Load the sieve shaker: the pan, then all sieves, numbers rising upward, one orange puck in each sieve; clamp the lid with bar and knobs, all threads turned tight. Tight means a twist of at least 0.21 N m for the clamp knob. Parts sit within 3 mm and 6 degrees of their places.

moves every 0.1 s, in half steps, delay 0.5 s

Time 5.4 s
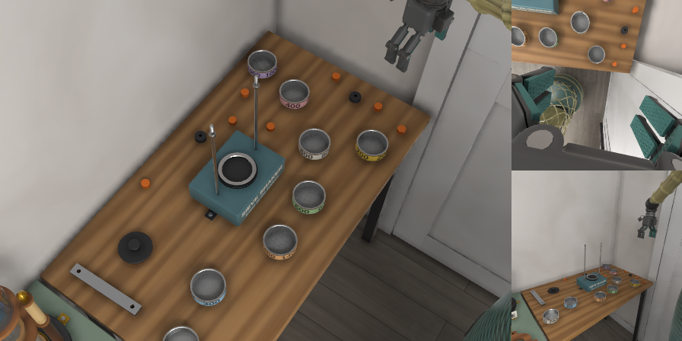C559 R586765481500600499573501569112e619660375

hold
R500494500
R500480500e500482500
R500464500e500464500
R499452499e501454499
R500450497e503456497
R500454500e501458499
R500458500e500460500
R500460500e500460500
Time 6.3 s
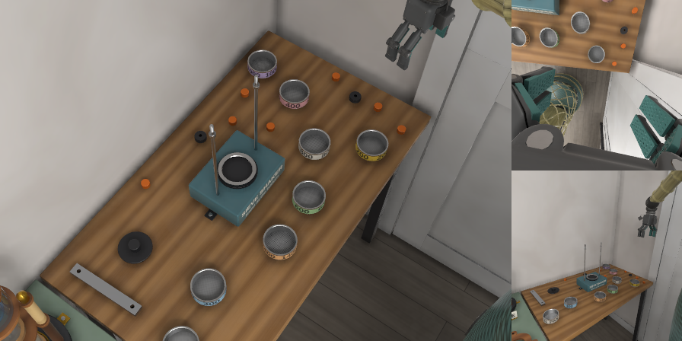C559 R586760481500600499573501569112e619656375

R499468499e497460503
R500484497e496472504
R500496500
hold
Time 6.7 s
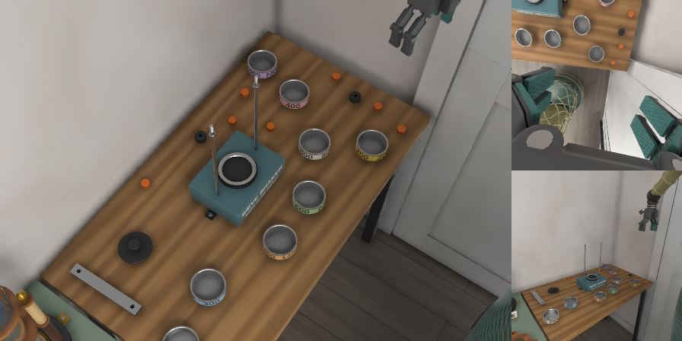C559 R586750481500600499573501569112e619647374

hold
hold
hold
Re514494506
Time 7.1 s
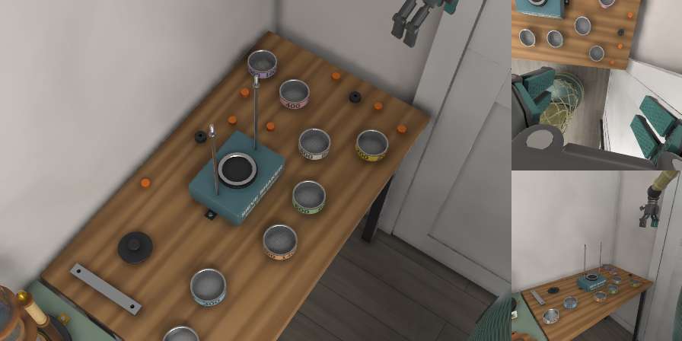C559 R586746481500600499573501569112e618641375

Re529490514
hold
hold
hold
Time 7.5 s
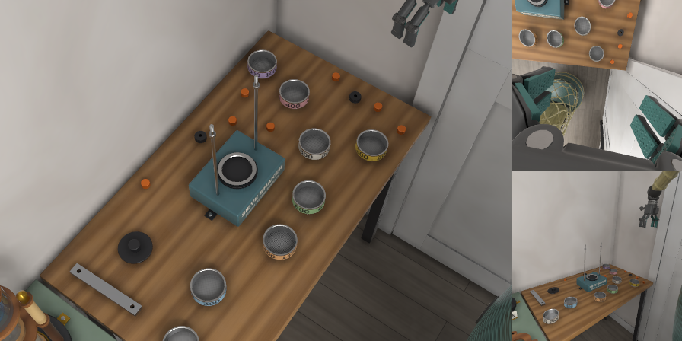C559 R586746481500600499573501569112e619641375

hold
B500500505
B500500517
R499500499 B500500532
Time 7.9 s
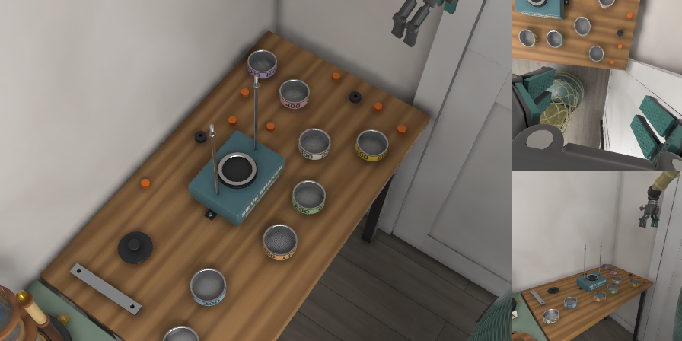C559 R586746481500600499573501569112e622640377

R494500497 B500500547
R494500497 B500500558
B500500566
R499498499 B500500571
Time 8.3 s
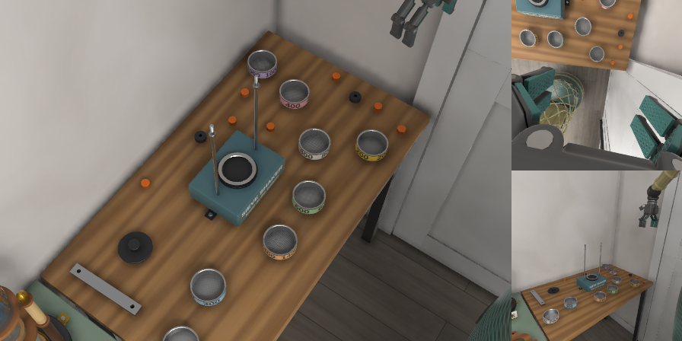C559 R583746480500600499571501570112e621640376

B500500572
B500500569
R500500497 B500500564
R501500499 B500500555
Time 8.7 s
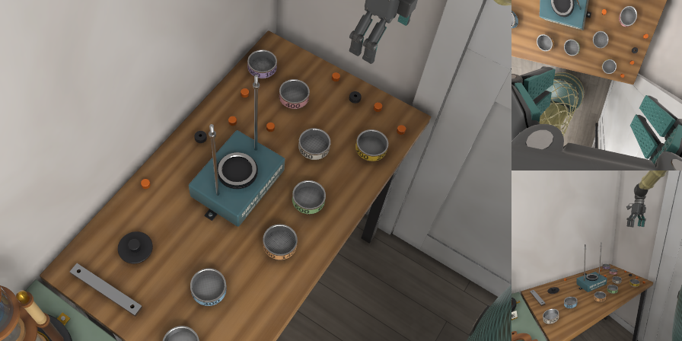C559 R556746468500600499559501581112e611640372

B500500542
R503500503 B500500527
B500500512
R504500504
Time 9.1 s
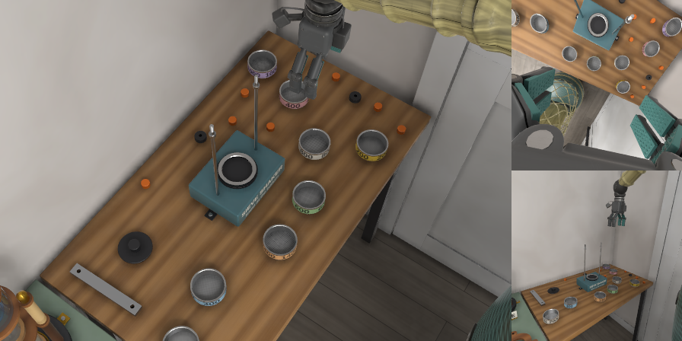C559 R525746447500600499541500591112e599640365

hold
R501498499
hold
hold
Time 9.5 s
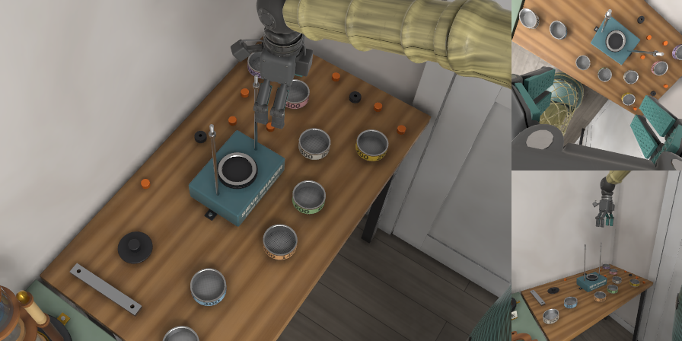C559 R514746436500600500532500595112e595640361

R500500500
hold
hold
hold
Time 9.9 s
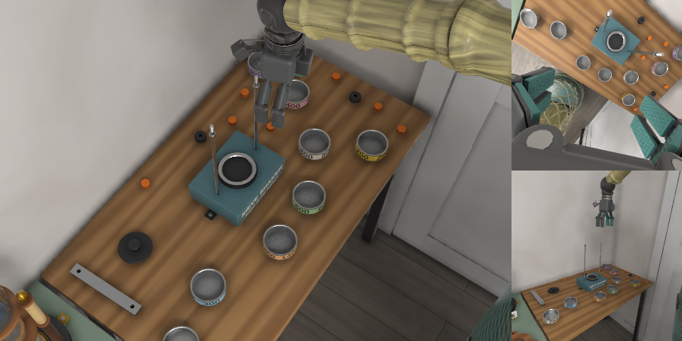C559 R515746436500600499532501595112e595640361

R499500499
R493508496501498499500
R482522490503496497500e483506505
R467540479504494496500e474510511
R453558470506492495500e461516514
R443574460506490492500e450522517
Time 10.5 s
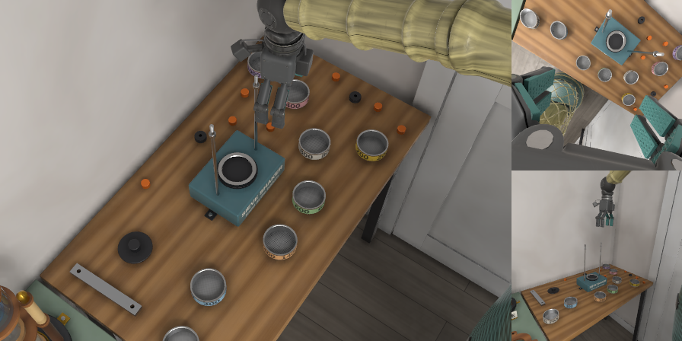C559 R515746436500600499532501595112e595640361

R435588449507488493500e444526520
R428600436506484495500e437530521
R424606423504482496500e433534522
R426612410503482500500e434538524
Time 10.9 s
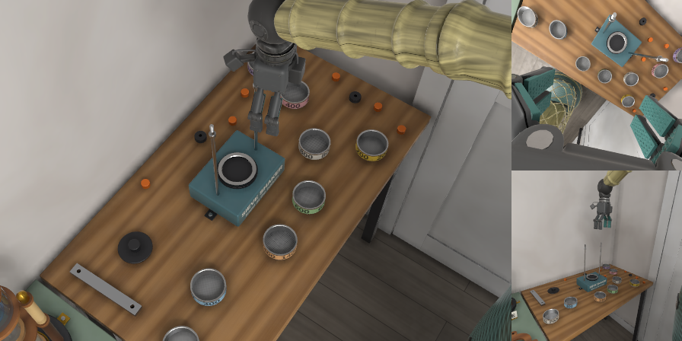C559 R509752433503600502529497596112e589642363

R429614399501480501500e434542524
R435610391498480504500e437544524
R442604387494482505500e440544524
R452596385493484507500e446544524
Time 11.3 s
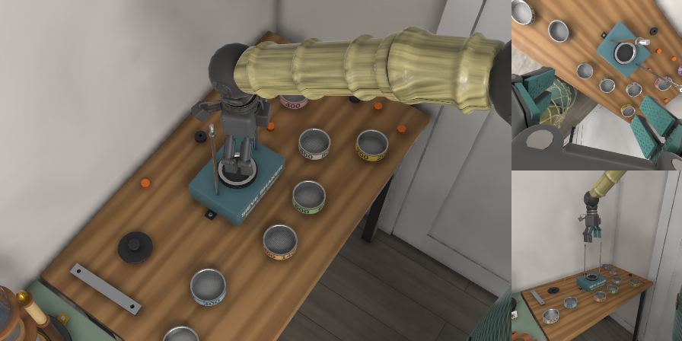C559 R495772421508599507519492598112e575649367

R459582390491486508500e453540523
R469568400490488507500e461536520
R477552414490492507500e467530517
R483538436491494505500e477522516
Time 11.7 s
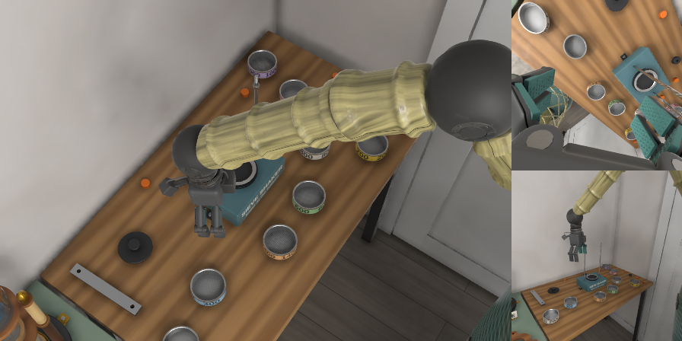C559 R481796399506599509505491599112e561659371

R491522459494496503500e487514512
R498510480497498503500
R499502493
hold
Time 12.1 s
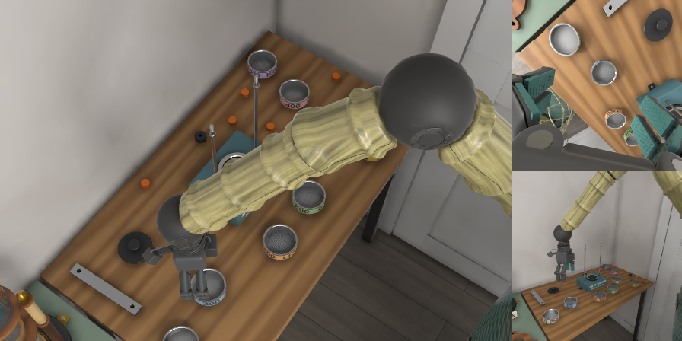C559 R473813376502600503495497600112e552667374

hold
hold
R499514496500498500500
R496530490500496500494
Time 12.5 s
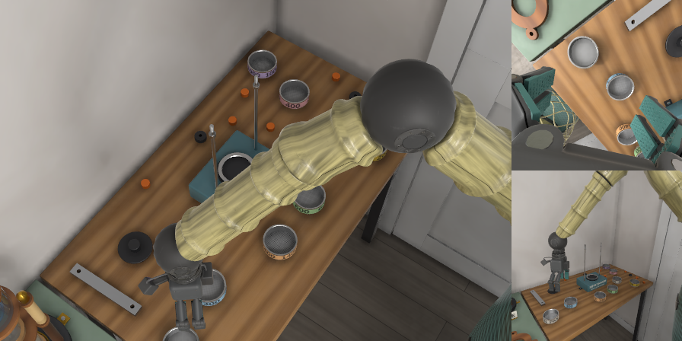C559 R471818369500600500493500600112e550669375

R489554483500490500500
R485570478500482500488
R482582473500476500500
R480586470500472500500
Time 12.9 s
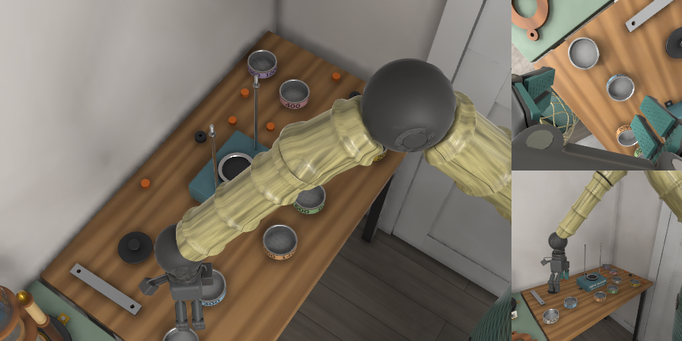C559 R471818369500600500493500600112e549670375

R478582468500474500500
R477574470499480501500
R482554475499488501500
R491536484
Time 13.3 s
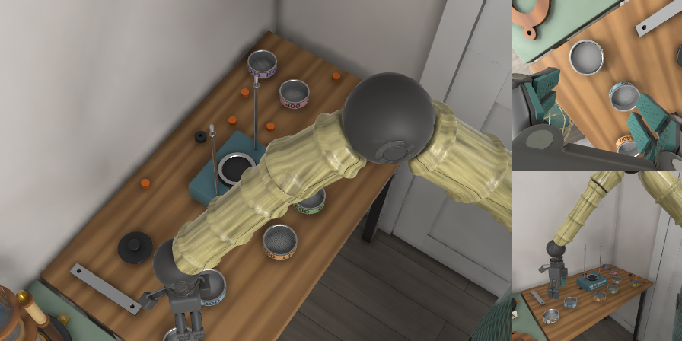C559 R469831365500600500483500598099e540680374

R496516493
R497504497
R500500500
hold
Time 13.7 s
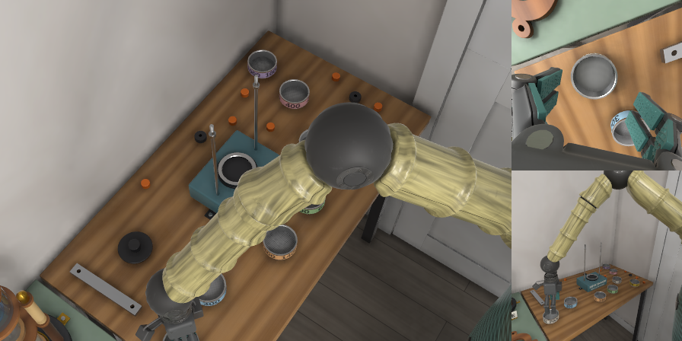C559 R464848358501600500466501594099e531693373

R500502500
R500518500
R501534501501500501496
R501536501
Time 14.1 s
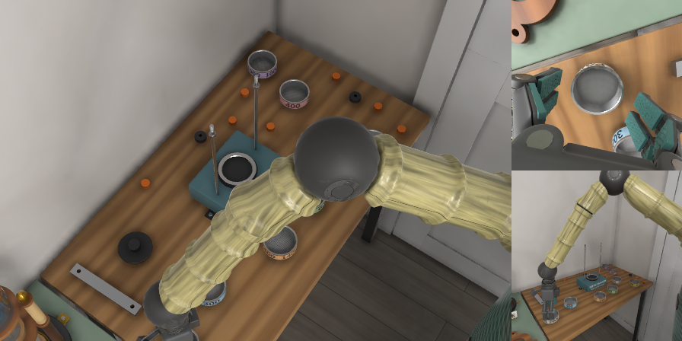C559 R463851357500600499465501594099e530695372

R500526500500500500470
R500514500
hold
hold
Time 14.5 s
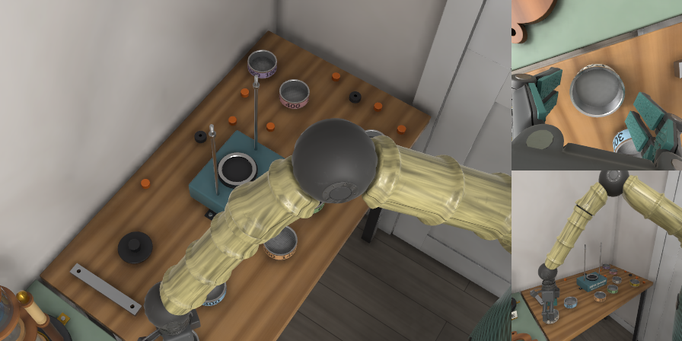C559 R463855357500600500465500594098e528697371

R500500500
R503488503
R510474510
R525460526
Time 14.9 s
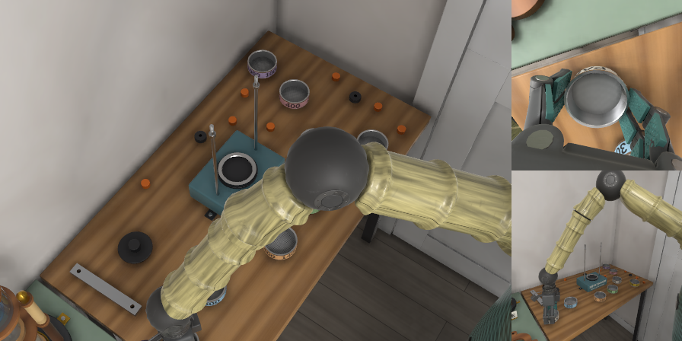C559 R463858357500600500465500594079e527700371

R541454544500502500500
R558452561500508500500
R567456571500514500500
R570464577501524499500
R571472581500532497500
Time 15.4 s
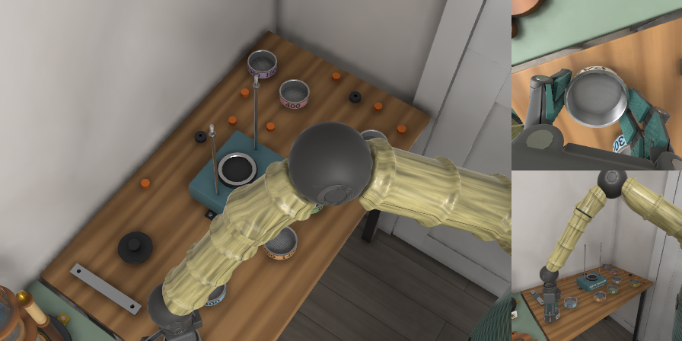C559 R465854359500600500465500594079e530695373

R571482581499536499500
R573488585500538500500
R574492584501538499500
R573492583501538499500
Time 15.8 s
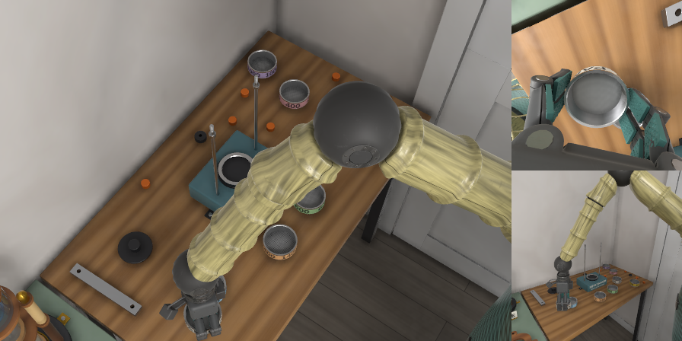C559 R479845374499600500476500597079e538682381

R571492584501538499500
R567490588501538499500
R561490591500538500500
R554490595500538500500
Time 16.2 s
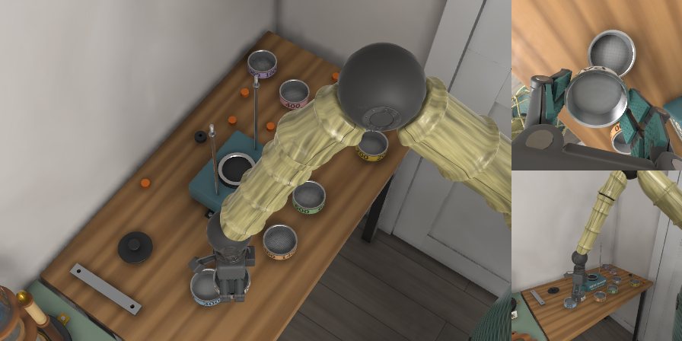C559 R494842393499600500503500600079e546675390

R540490600501536499500
R525492603501534499500
R500492602501526499500
R476492600501518499500
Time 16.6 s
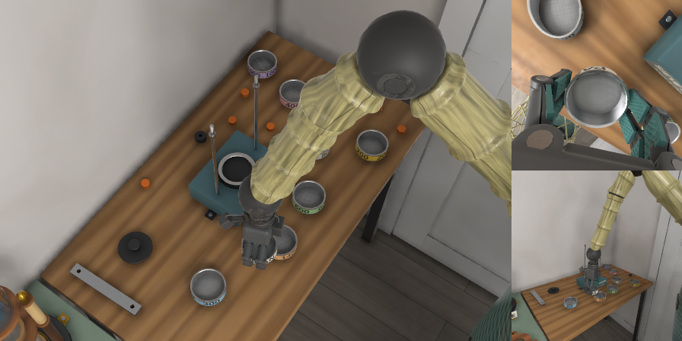C559 R509840412499600500532501595079e553671401

R454492593501512499500
R438494586
R430494577
R430496566
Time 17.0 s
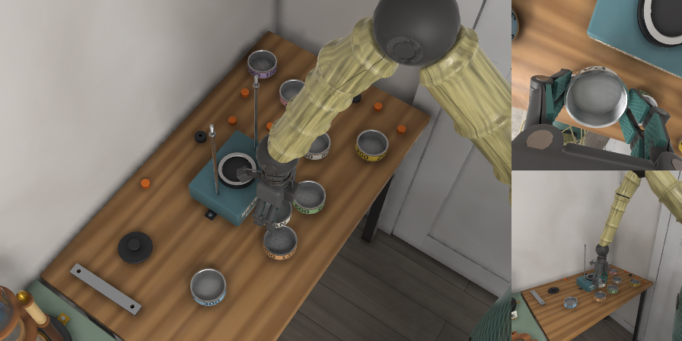C559 R514838434500600500554501584079e558670413

R443500548
R460502530
R478500512
hold
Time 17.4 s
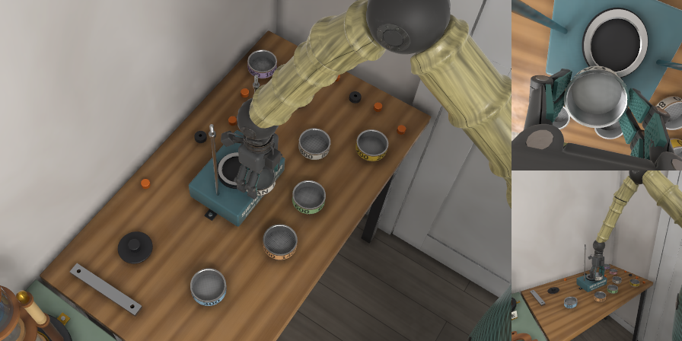C559 R502837453501600500558500581079e556677422

R499498499
hold
R500500500
R503510500
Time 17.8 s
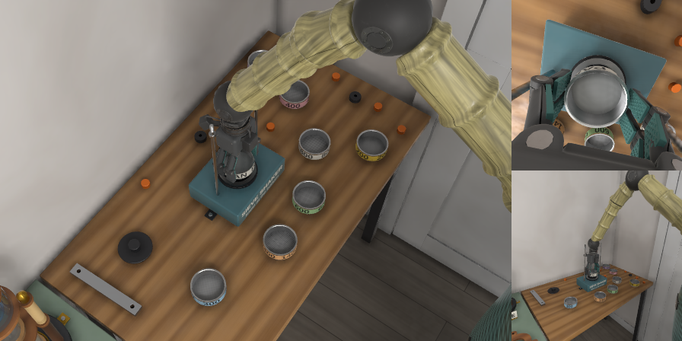C559 R493838461501600500558500581079e553682425

R503518500
R503520500
R500516500
R500510500
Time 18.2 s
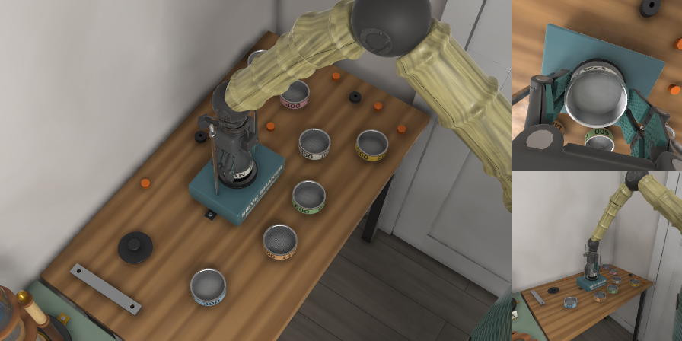C559 R492838460500600500558500581079e553682425

R499506499
hold
hold
R500500500
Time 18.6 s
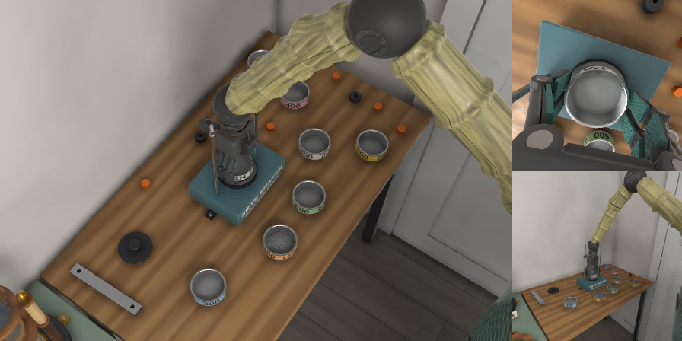C559 R493842461500600500558500581079e551685426

hold
hold
hold
R500498500
hold
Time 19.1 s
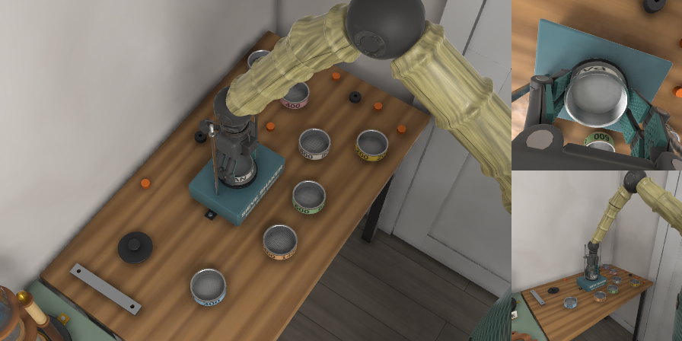C559 R493842461500600500558500581079e551685426

hold
hold
R500500500500500500510
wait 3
R500496497
R500486497
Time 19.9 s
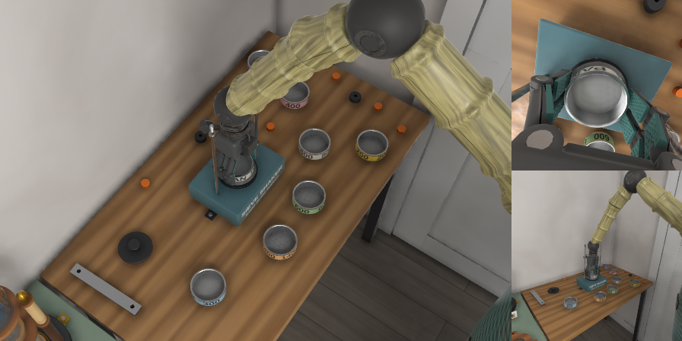C559 R493842461500600500558500581079e551685426

R500474497
R507472493
R522478485
R543486473
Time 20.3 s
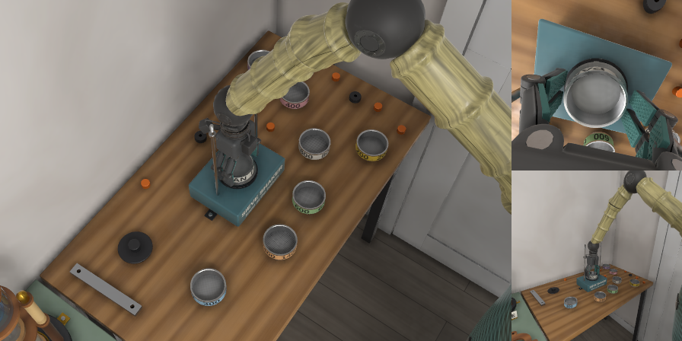C559 R493842461500600500558500581089e551685426

R563492459
R581498451
R592502449500500500503
R597506455500500500503
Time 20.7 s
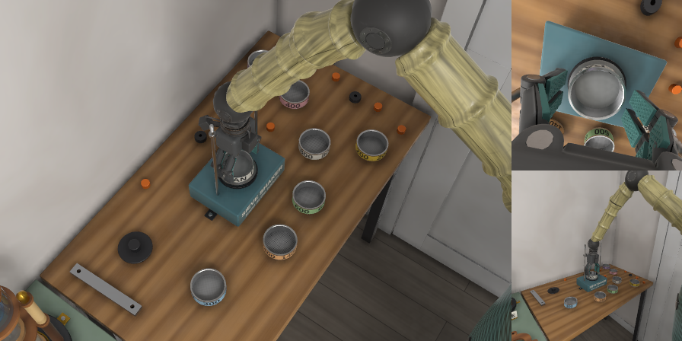C559 R494837460500600500558500581089e554680424

R600508463499500499503
R601510482
R600512501499500499503
R597514524
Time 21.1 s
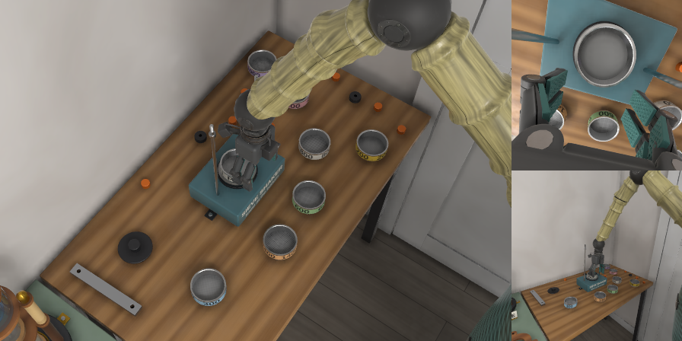C559 R506836452500600500558500581089e558674421

R591514544
R585514560
R579514572
R576516577
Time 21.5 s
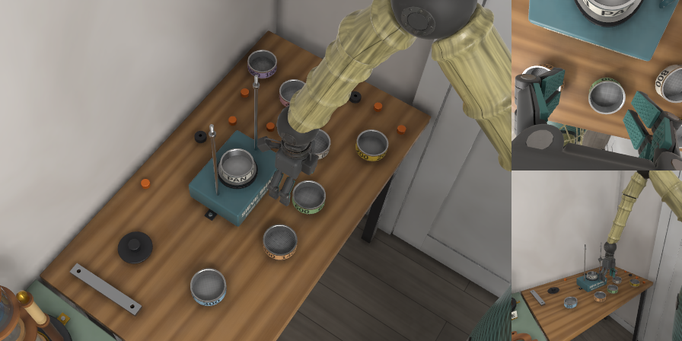C559 R531838445500600500558500581096e568667424

R574516578
R574516576
R573518574
R569520570
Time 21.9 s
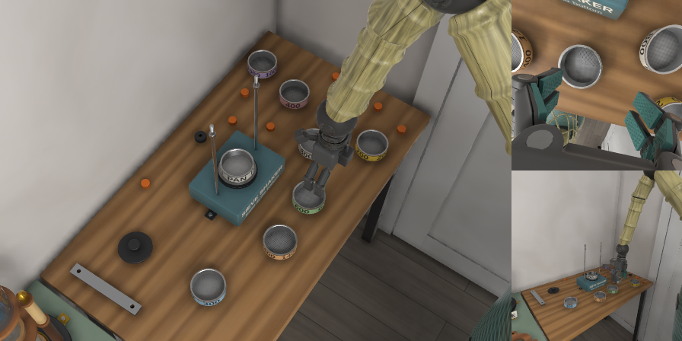C559 R550841456499600500558501581097e578668437

R561524561
R540524542
R523522525
R508512509
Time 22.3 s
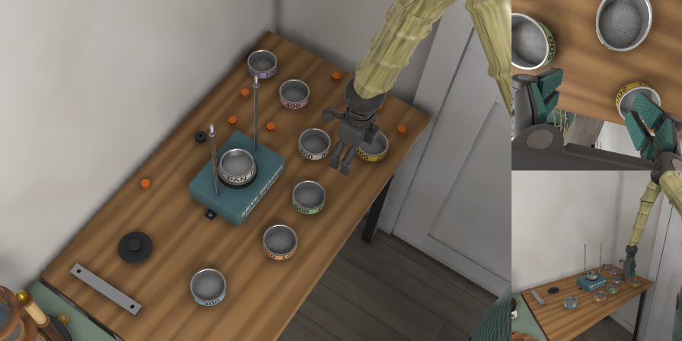C559 R566845472499600499558501581097e591672452

hold
hold
hold
hold
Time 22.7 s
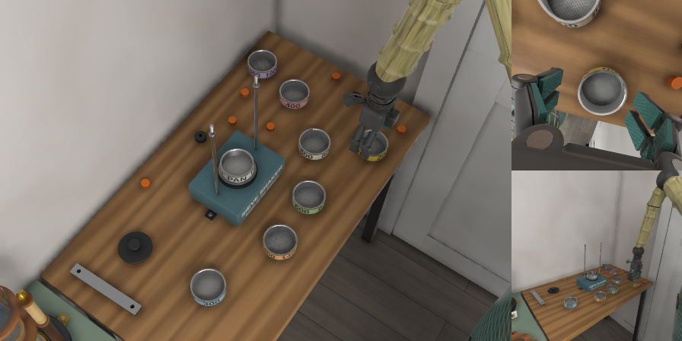C559 R577850484499600499558501581097e597676461

hold
hold
hold
R503518497
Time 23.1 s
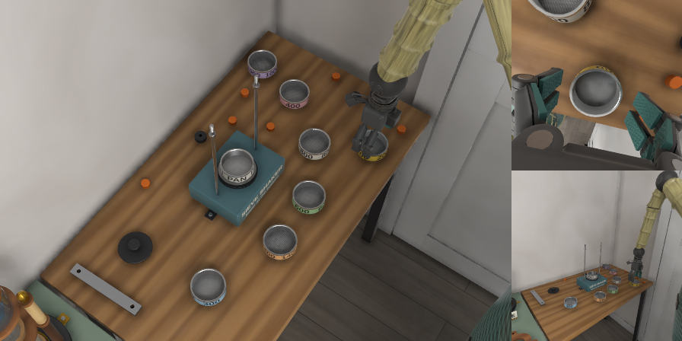C559 R577851485500600500558500581097e597677461

R506536495500500500497
R504538496
R500526500
R499512499
hold
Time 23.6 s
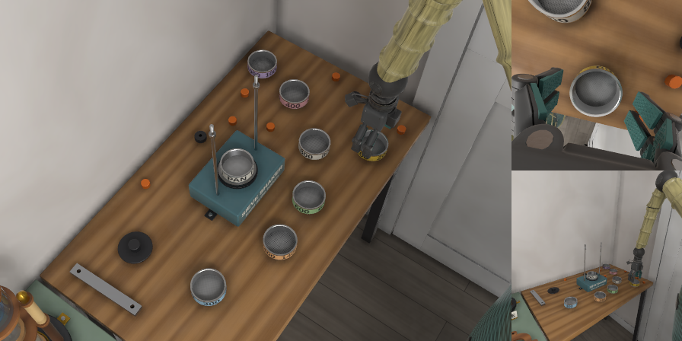C559 R578853484500600500558500581097e596678461

hold
R500498500500500500474
hold
hold
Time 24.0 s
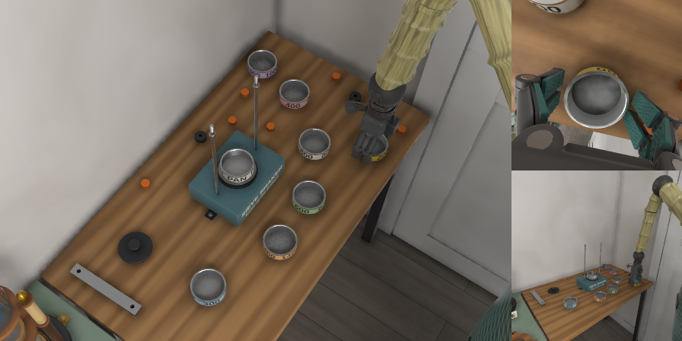C559 R578859484500600500558500581094e593683464

hold
R501498499
R499488496
R493476490
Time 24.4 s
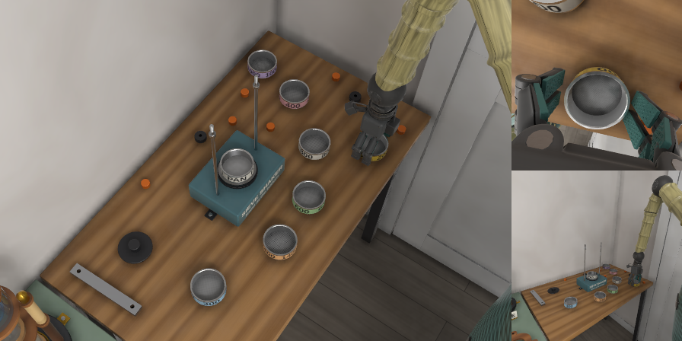C559 R578859484500600500558500581089e593683464

R479470475
R464468459
R451466442
R441466432
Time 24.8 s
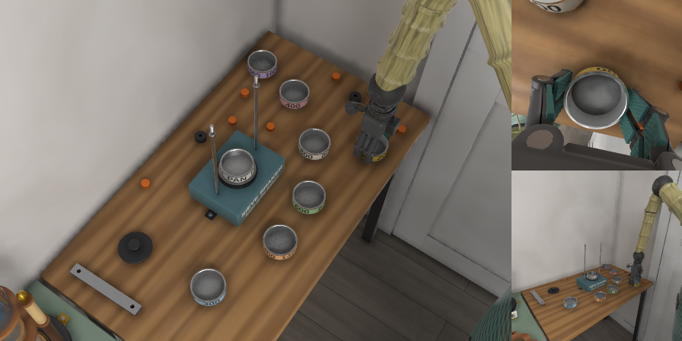C559 R578858484500600500558500581078e594682464

R437466425
R436468423
R434470425
R431470427
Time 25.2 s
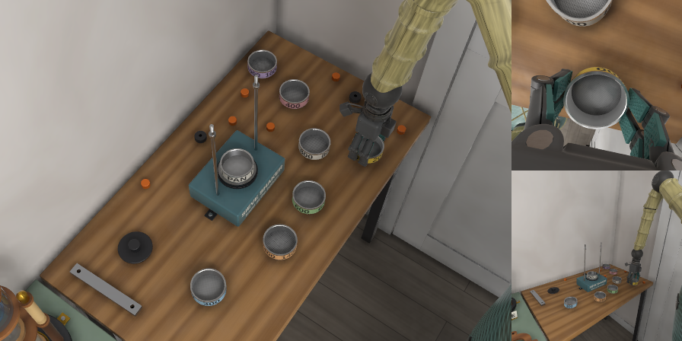C559 R571851476500600500558500581078e589676455

R428468430
R427468434
R419470447
R412472462
